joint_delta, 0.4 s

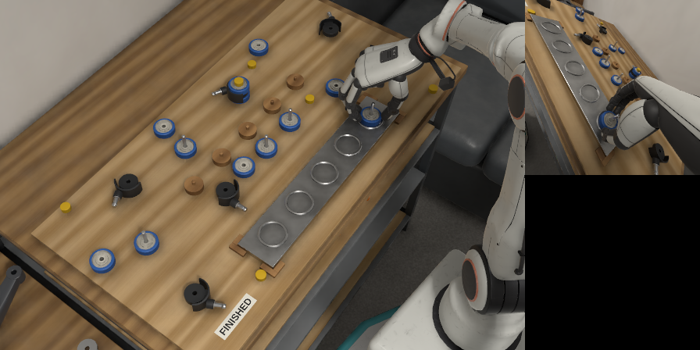R joints 42 13 111 25 69 -124, 507 -225 52, 0 0 -100, 79 61 0, 42, tips 21 34 176, 34 98 178, 9 98 178, -14 60 80, -31 59 72. Torso joints 379. Base. Camera 5 650 1190, 40 -41 -82, -72 -69 -1

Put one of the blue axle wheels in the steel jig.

R500501500500502490501t500499500i500501500m500501500r500500500l501500500
